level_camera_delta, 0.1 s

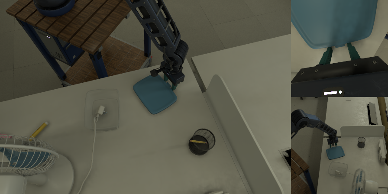R 107 831 490, 0 100 0, -55 0 83, 48. Camera 843, -1 89 45, 100 1 0

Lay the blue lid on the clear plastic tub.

R498503499500500500500
